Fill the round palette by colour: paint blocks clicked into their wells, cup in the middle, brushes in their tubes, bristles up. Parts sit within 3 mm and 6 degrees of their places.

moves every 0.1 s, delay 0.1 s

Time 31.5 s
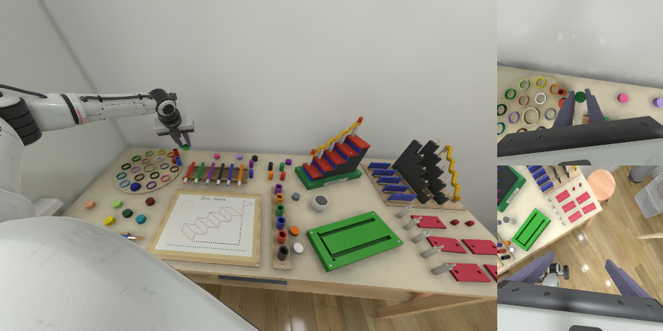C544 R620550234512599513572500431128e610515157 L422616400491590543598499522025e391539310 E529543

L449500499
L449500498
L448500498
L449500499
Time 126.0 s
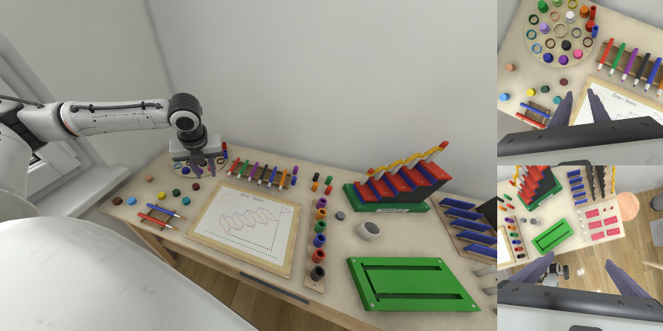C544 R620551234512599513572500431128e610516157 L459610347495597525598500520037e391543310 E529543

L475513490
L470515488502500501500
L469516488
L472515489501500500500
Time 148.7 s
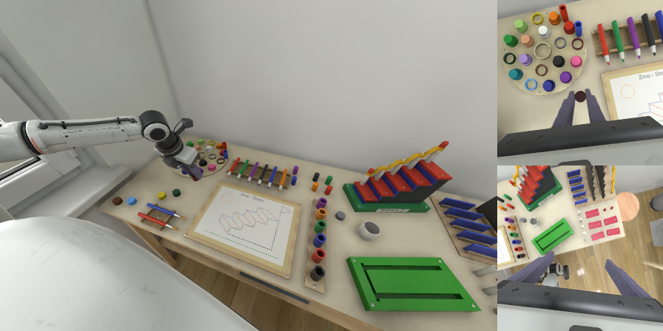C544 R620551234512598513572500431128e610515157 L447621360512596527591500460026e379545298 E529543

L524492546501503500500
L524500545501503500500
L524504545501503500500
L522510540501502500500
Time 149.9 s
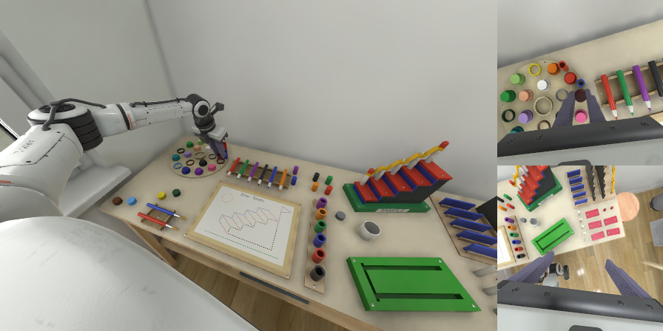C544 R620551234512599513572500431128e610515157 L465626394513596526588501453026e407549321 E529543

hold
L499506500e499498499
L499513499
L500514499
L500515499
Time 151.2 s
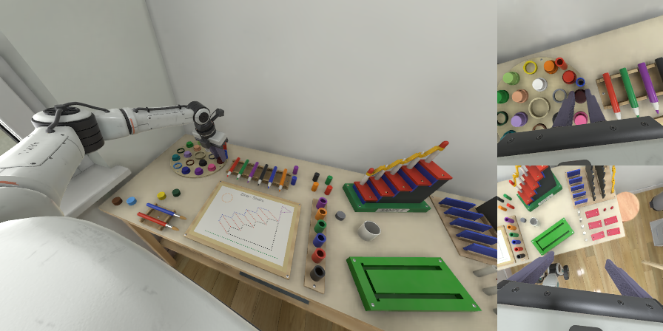C544 R620551234512599513572500431128e610515157 L465631393514596526588500453026e407550320 E529543

hold
hold
L500501500
L500502500
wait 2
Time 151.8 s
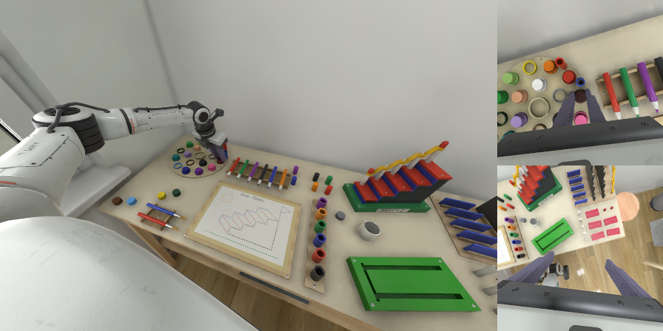C544 R620551234512598513572500431128e610515157 L465631394514596526588500452026e407551321 E529543

L500515499
L500526498
L499528497
L499526497
L499513498e504500502
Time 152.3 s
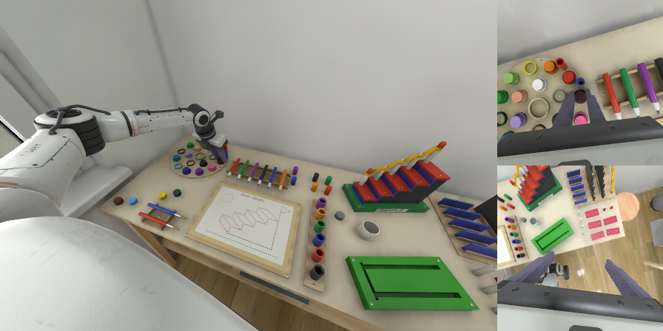C544 R620551234512598513572501431128e610516158 L465632395515595528588500453026e407552322 E529543

L499499499e502494502
L500496499e501495501
Le502500501
hold
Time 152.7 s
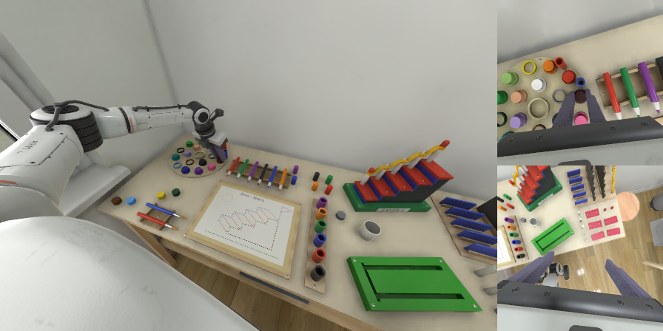C544 R620550234512599512572500431128e610515157 L464631393514596526588500452026e407549320 E529543

hold
L500498499
L500500499
hold
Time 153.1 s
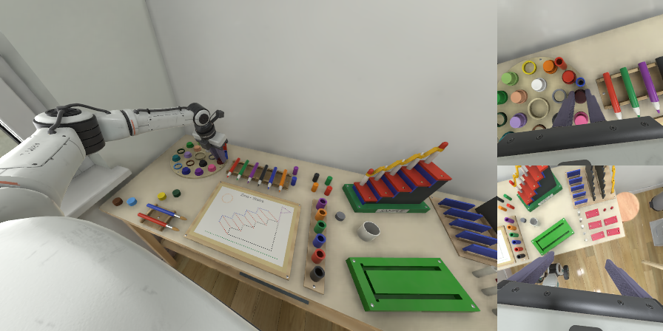C544 R620551234512599513572500431128e610516157 L465633394514595526588500452026e407551320 E529543

hold
L500501499500500500511
hold
hold
hold
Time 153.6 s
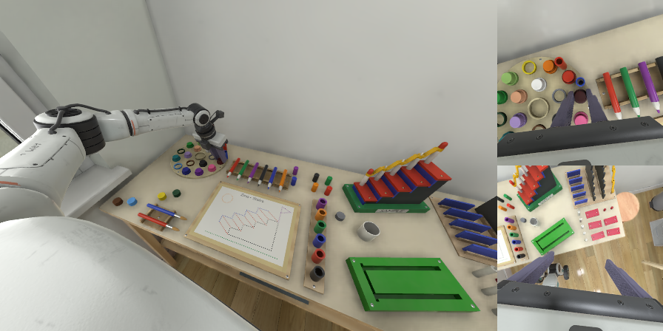C544 R620551234512598513572500431128e610516157 L465633393514596526588500452037e407551321 E529543

L500498500
L500492500
L499484499
L494476493500499500500
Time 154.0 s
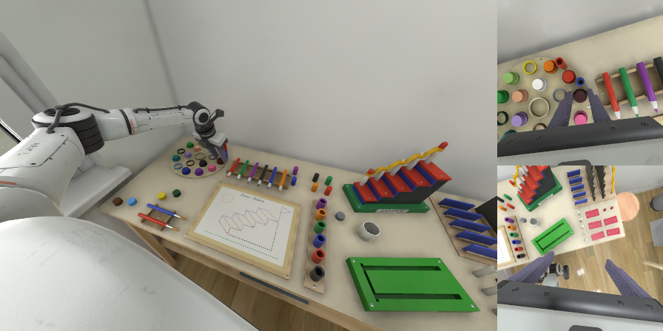C544 R620551234512599513572500431128e610516157 L465631393514596526588500452037e407551320 E529543

L487472486501498500500
L478479475502497499500
L471488465503496498500
L468495461503496498500
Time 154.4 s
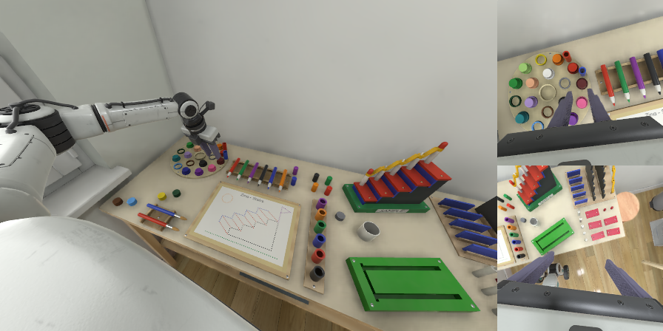C544 R620551234512599513572500431128e610516157 L457621385514595529590500456037e397547315 E529543

L468499461503495498500
L468500461503495498500
L468500461503495498500
L468500461503496498500e471495453
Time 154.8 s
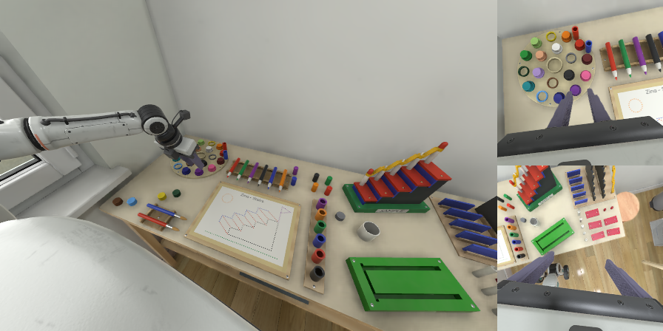C544 R620551234512599513572500431128e610516157 L443620367514592536593500463037e379545297 E529543

L469501462503496499500e474497451
L473501467502497499500e480497455
L479501473501498499500
L486504483501499500500
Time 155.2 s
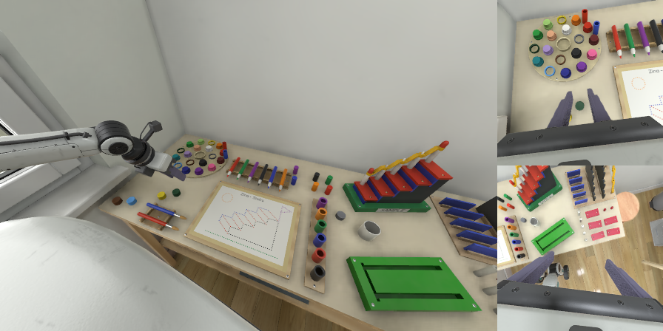C544 R620551234512599513572500431128e610515157 L430619352514590541595500468037e368542276 E529543

L493507491
hold
L499501500
hold
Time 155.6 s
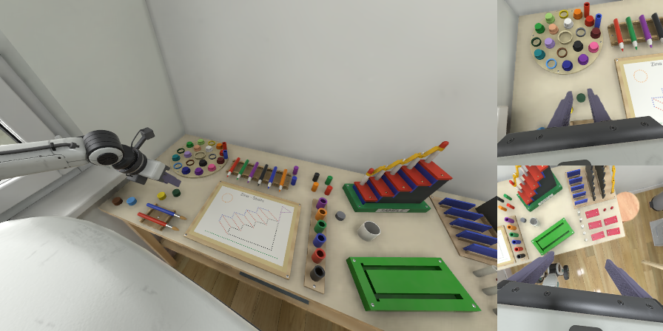C544 R620551234512599513572500431128e610516157 L427621348514590542595500468037e366541269 E529543

hold
hold
L500509500
L499518500
L499523500
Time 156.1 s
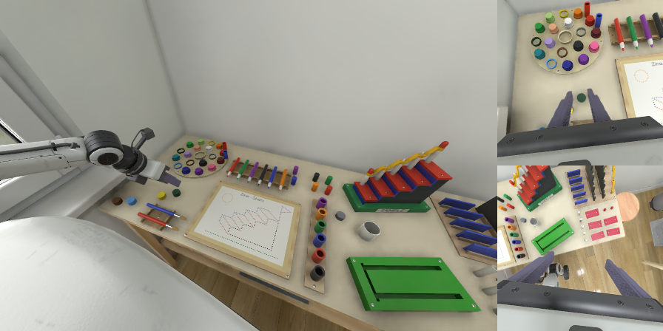C544 R620551234512598513572500431128e610516157 L427622348514590542595500468037e366541270 E529543

L500524500
L500519500500499500500
L500512500
L500506500
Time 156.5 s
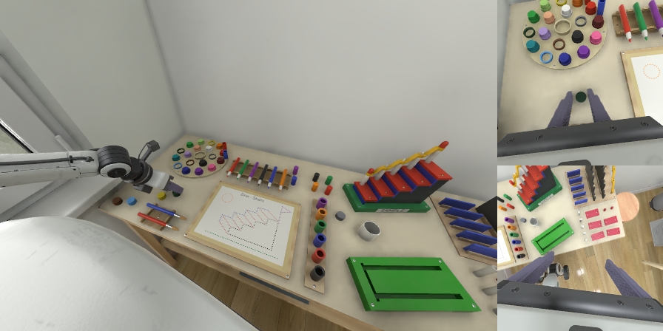C544 R620551234512599513572500431128e610516157 L427632348514590542595500469037e367541274 E529543

hold
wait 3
L500500500500500500463
hold
hold
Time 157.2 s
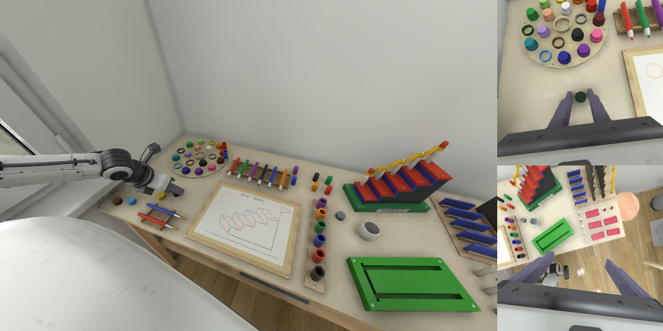C544 R620551234512599513572500431128e610516157 L427633348514590542595500469037e367541275 E529543

hold
hold
hold
L500496500
L500488500
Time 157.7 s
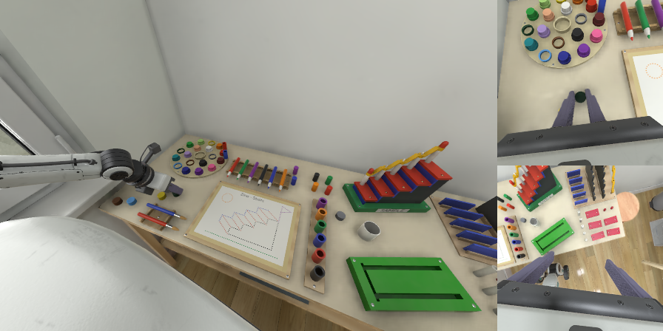C544 R620551234512599513572500431128e610515157 L427633348513590542595500469026e367541275 E529543

L499478503
L498470510
L495469522e500503501
L492476537e504506514
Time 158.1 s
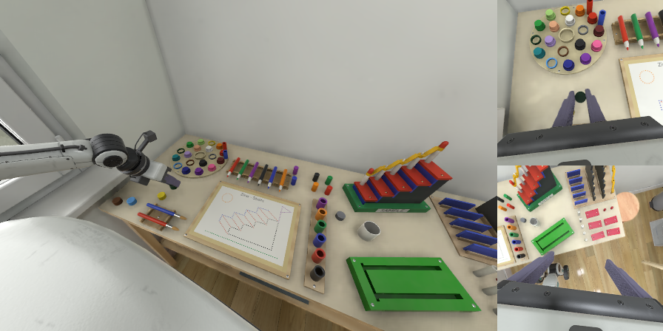C544 R620551234512598513572500431128e610515157 L426622352514590542595500469026e367540272 E529543

L490485547
L489493550
L489498550
L488499551
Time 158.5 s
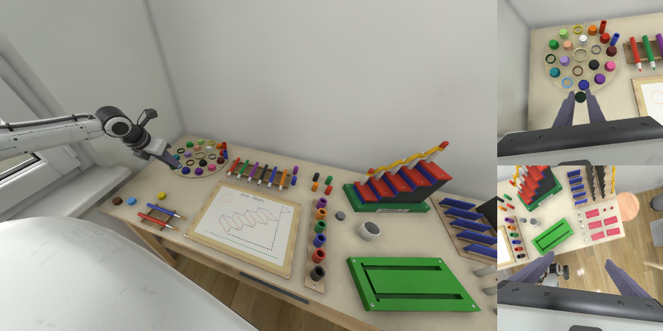C544 R620551234512598513572500431128e610516157 L422617372514590541595500469026e370542281 E529543

L488500552
L488501551
L488502551
L488505551
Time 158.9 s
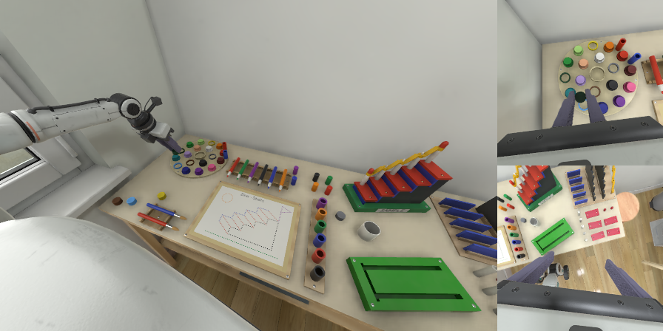C544 R620551234512598513572500431128e610516157 L417617395514590541595499469026e378544296 E529543

L489510545
L491516535
L493518522
L496515510
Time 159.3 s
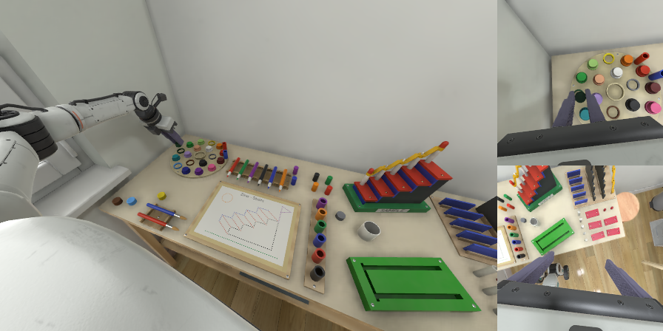C544 R620551234512598513572500431128e610516157 L413622412514590541595499469026e391548310 E529543

L498509503e504499503
hold
hold
hold
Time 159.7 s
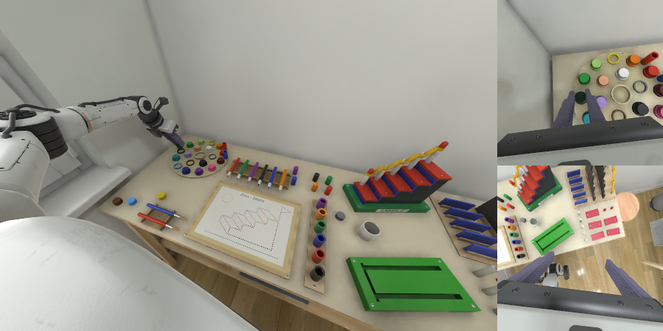C544 R620551234512599513572500431128e610516157 L412625414514590542595500469026e394549313 E529543

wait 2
L499507499
L499514498
L500516499
L500515500
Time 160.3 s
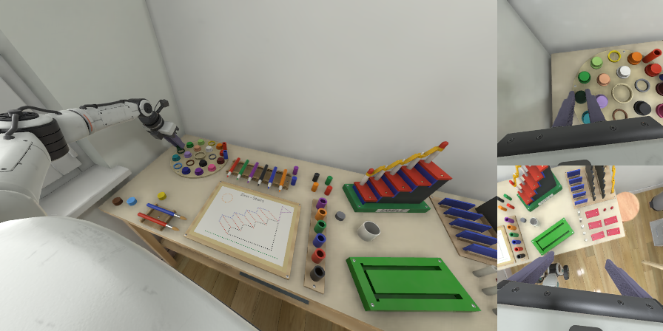C544 R620551234512599513572500431128e610516157 L412628413514590542595500469026e394550313 E529543

L501520499
L501525497
L500528496
L500525496
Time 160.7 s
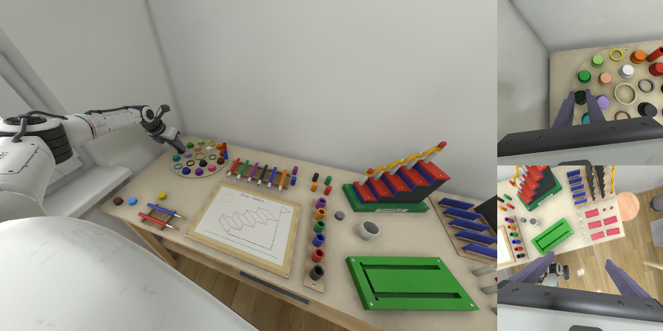C544 R620551234512598513572501431128e610516158 L412632415514588545595500470026e394552314 E529543

L500513497
L499501498
L499498498
hold
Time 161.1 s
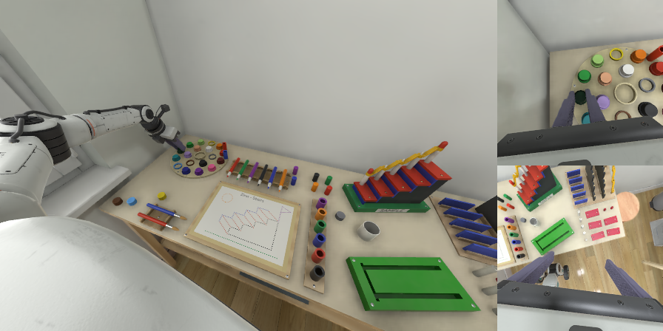C544 R620551234512599513572500431128e610516157 L412631413514589543595500469026e394551312 E529543

hold
hold
L500499499
L499501499
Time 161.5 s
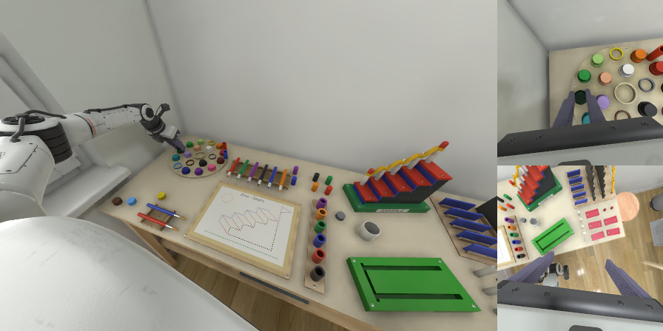C544 R620551234512599512572500431128e610516157 L412631413514590542595500469026e395551313 E529543

hold
hold
L499501498499500501511
hold
hold
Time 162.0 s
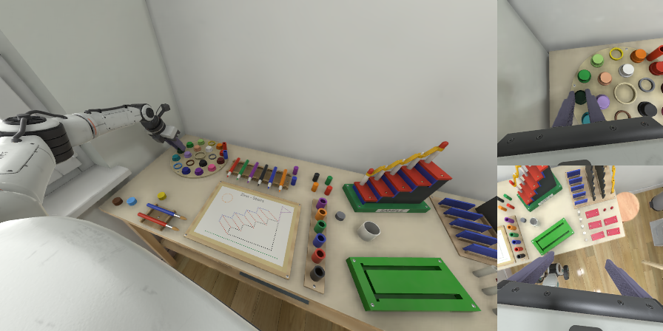C544 R620551234512599513572500431128e610516157 L412632414514590542595500469026e395551313 E529543

hold
L501498501
L501491501
L500483498
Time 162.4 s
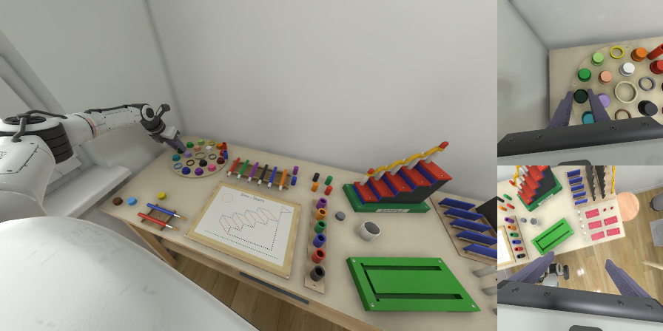C544 R620551234512599513572500431128e610516157 L412632413513590541595500469037e395551313 E529543

L496476488500501500500
L492473477499502500500
L488481462498502500500
L486490452497503500500
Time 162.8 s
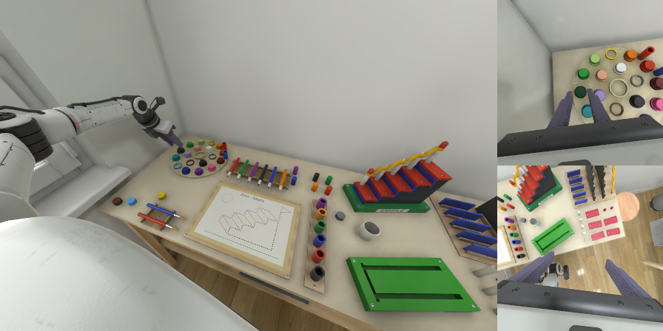C544 R620551234512599513572500431128e610516157 L410622408514590541595500468037e388547308 E529543

L484496447496504501500
L483500445496504501500
L483502445496504501500e475494458
L483502445496505501500e479496458
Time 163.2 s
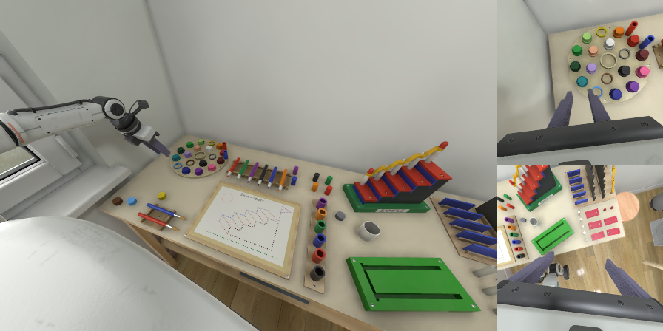C544 R620551234512599513572500431128e610516157 L403619386514592537593501463037e374543290 E529543

L484501446495505501500e482498457
L484501446495505501500e487495458
L483502445496504501500e489494454
L483501447497503501500
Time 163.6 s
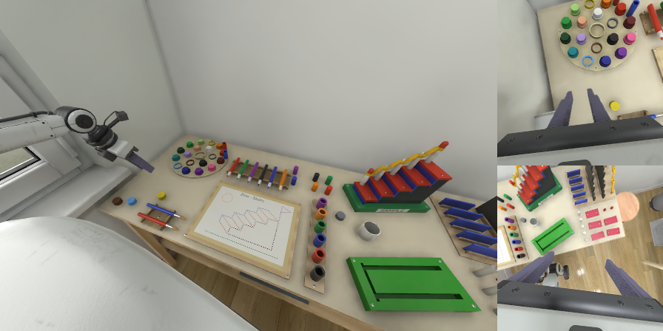C544 R620551234512599513572500431128e610516157 L396619362514594530590500457037e366541270 E529543

L486501454497503501500
L489502463
L493504477498501500500
L497506489
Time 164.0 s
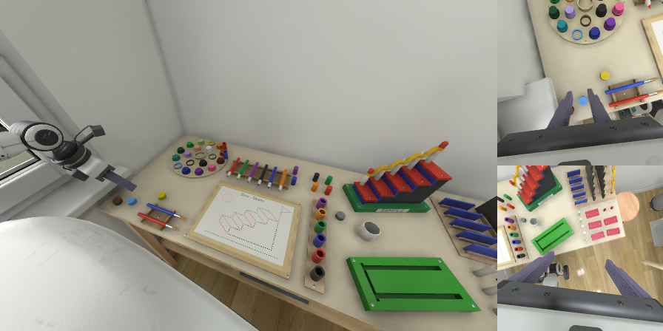C544 R620551234512599513572500431128e610516157 L390620341514595527589501453037e364538252 E529543

L499505496499501500500
hold
hold
hold
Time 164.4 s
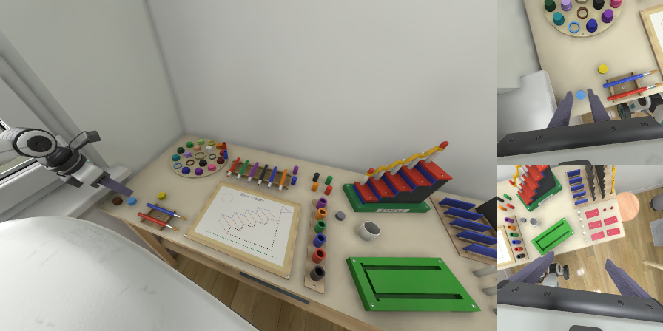C544 R620551234512599513572500431128e610516157 L389621338514596526588500452037e364538250 E529543

hold
L499508500
L499517500
L500523500
L500524500e500505507
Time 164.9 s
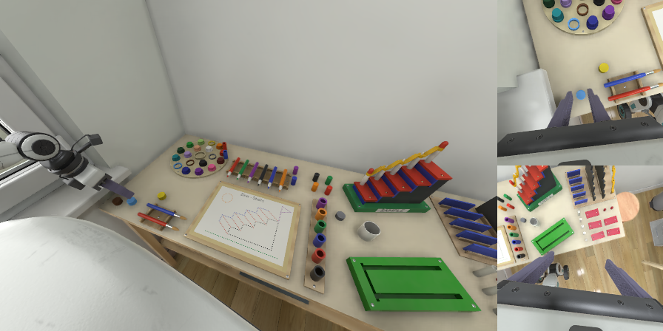C544 R620551234512599513572500431128e610516157 L389625338514596526588500452037e364538251 E529543

L500519500e500505506
L500512500e500503504
L500505500
hold
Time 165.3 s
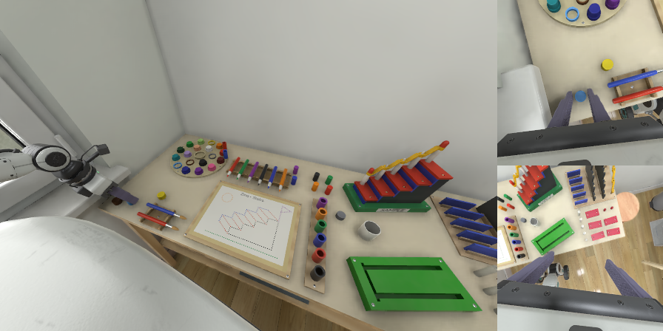C544 R620550234512599513572500431128e610515157 L389633338514596525588500452037e364539253 E529543

hold
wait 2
L500500500500500500463
hold
hold
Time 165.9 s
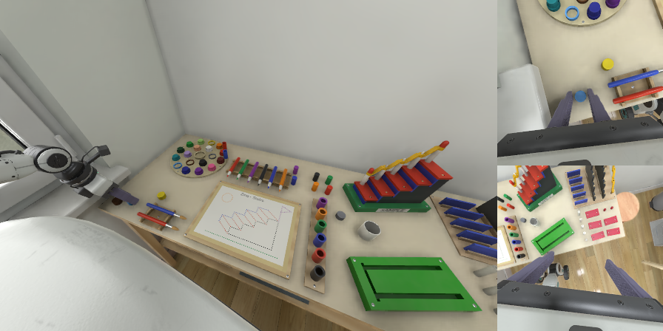C544 R620550234512599513572500431128e610515157 L389633338514596526588500452033e364539254 E529543

hold
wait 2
L500496500
L500488500
L502479503
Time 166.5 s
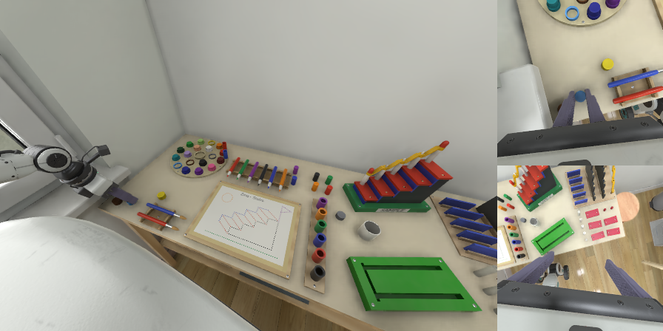C544 R620550234512599513572500431128e610515157 L389633338514596526588500452025e364539253 E529543

L505470508
L511469518
L519476532
L525486541
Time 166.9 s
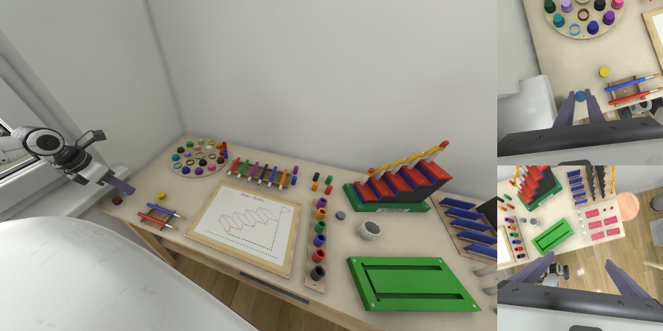C544 R620550234512598513572500431128e610515157 L391621342514596526588500452025e364538255 E529543

L527494544
L527498545
L526499545
L526501545
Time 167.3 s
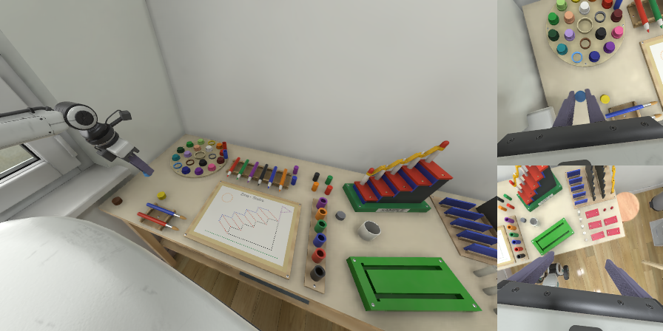C544 R620550234512598513572500431128e610515157 L403617361514596525588499452025e367540275 E529543

L526505545
L524510540
L518515530
L510516519e513503518
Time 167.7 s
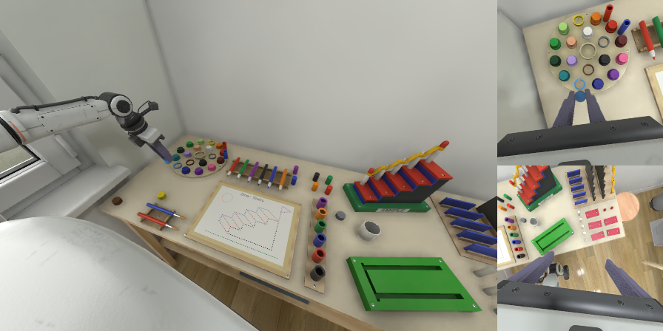C544 R620550234512598513572500431128e610515157 L414619380514596525588499452025e377544295 E529543

L504514509e506501509
L501508502e501499503
L500503500
hold
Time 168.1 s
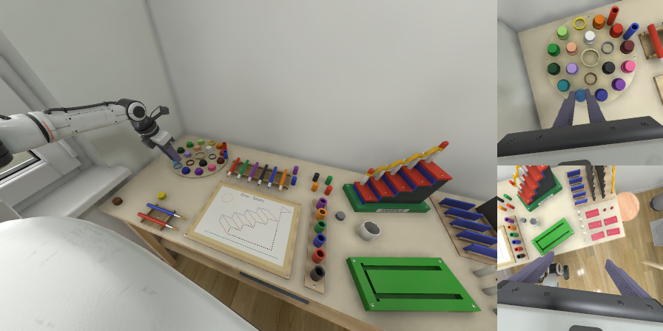C544 R620551234512598513572500431128e610516157 L417626386514596526588500452025e381545300 E529543

hold
hold
hold
L499507499
L499513499
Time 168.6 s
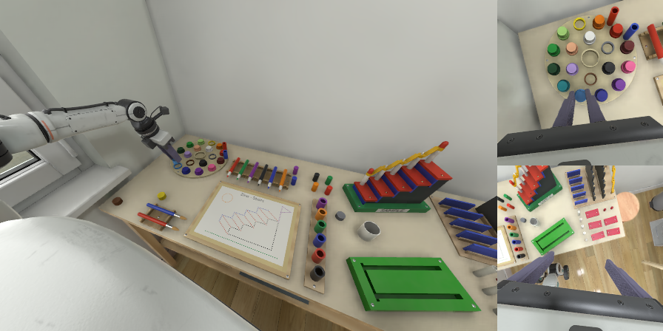C544 R620551234512599513572500431128e610516157 L417626386514596526588500452025e381545300 E529543

L500515499
L500515499
L501518499
L501523498
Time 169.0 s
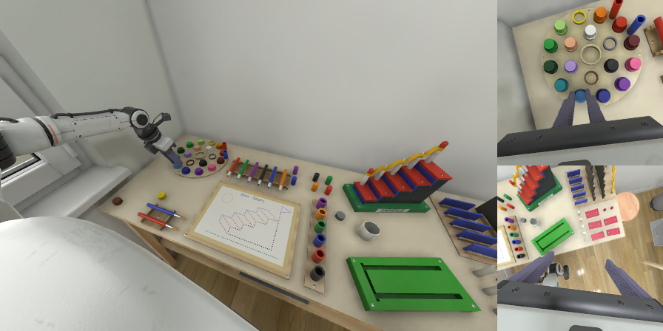C544 R620551234512598513572500431128e610516157 L417631386514595526588500452025e381546301 E529543

L500525498
L500522497
L499510498
L499499499
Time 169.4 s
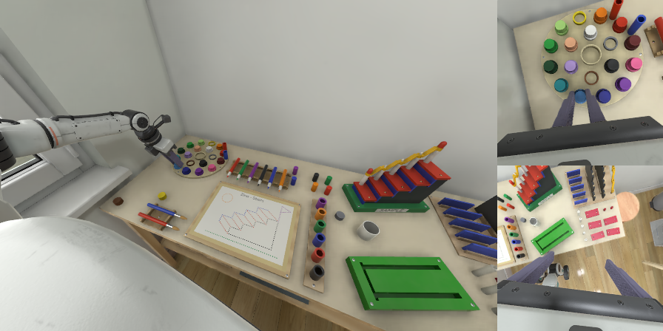C544 R620551234512598513572501431128e610516158 L417632386514595528588500453026e381547301 E529543

L499496499
hold
hold
hold
L500498499
